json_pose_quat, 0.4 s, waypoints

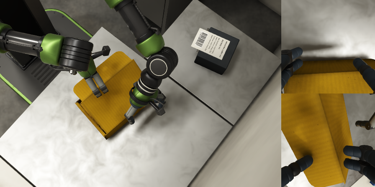R 465 -38 948, 39 -5 -92, 87 -31 38, 47, tips 0 -33 130, 12 31 131, -12 32 130. L 624 6 872, 19 -13 -97, -22 -97 8, 89, tips 0 54 145, 12 -53 146, -12 -53 147. Base. Camera 764 -189 2030, -16 19 -97, 76 65 1
{"right": {"position": [0.465, -0.038, 0.948], "rotation": [0.136, 0.797, 0.570, 0.146], "gripper": 0.047, "thumb": [0.000, -0.033, 0.130], "index": [0.012, 0.031, 0.131], "middle": [-0.012, 0.032, 0.130]}, "left": {"position": [0.624, 0.006, 0.872], "rotation": [0.054, 0.987, -0.108, 0.104], "gripper": 0.089, "thumb": [0.000, 0.054, 0.145], "index": [0.012, -0.053, 0.146], "middle": [-0.012, -0.053, 0.147]}, "base": [0.000, 0.000, 0.000]}

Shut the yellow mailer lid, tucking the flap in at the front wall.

{"right": {"position": [0.474, -0.042, 0.936], "rotation": [0.120, 0.803, 0.569, 0.130], "index": [0.012, 0.032, 0.131]}, "left": {"position": [0.614, 0.008, 0.846], "rotation": [0.056, 0.987, -0.108, 0.105], "gripper": 0.090, "thumb": [0.000, 0.055, 0.145], "middle": [-0.012, -0.053, 0.146]}, "base": [0.000, 0.001, 0.000]}
